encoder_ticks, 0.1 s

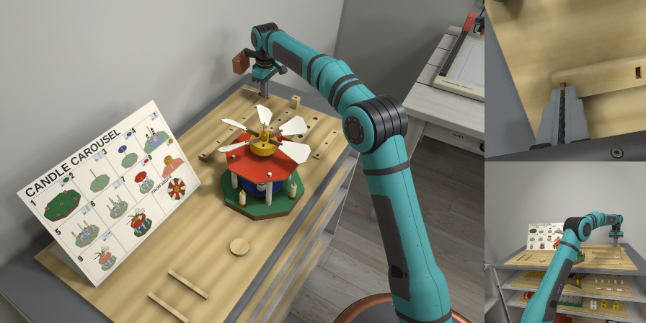R joints 36 36 61 -1 84 -31, 808 -558 43, -4 0 -100, 9 100 0, 3. Base. Camera 323 521 834, 34 -63 -70, -88 -48 0
2463,2456,2744,2034,3009,1693,3,0,0,2048

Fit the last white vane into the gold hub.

2462,2455,2725,2034,3029,1693,0,0,0,2048
